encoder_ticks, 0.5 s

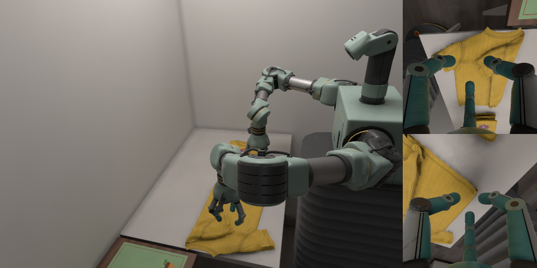R joints 94 36 -105 127 -123 93 60, 385 -139 136, 0 0 -100, -100 -5 0, 34, tips 0 -26 145, 21 12 145, -21 12 145. L joints 116 46 -128 120 -105 77 71, 428 243 174, 0 0 -100, 89 45 0, 53, tips 0 34 147, 30 -17 146, -30 -17 147. Torso joints 377. Base. Camera 242 904 871, 31 -82 -48, -95 -31 -10
3120,2463,849,3488,648,3104,2727,34,0,-26,145,21,12,145,-21,12,145,3366,2574,597,3408,856,2929,2858,53,0,34,147,30,-17,146,-30,-17,147,377,0,0,2048

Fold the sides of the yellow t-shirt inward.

3109,2446,817,3496,629,3072,2632,22,0,-23,147,19,11,147,-19,10,146,3311,2568,613,3503,770,2916,2794,34,0,25,147,22,-13,147,-21,-12,147,379,0,0,2048
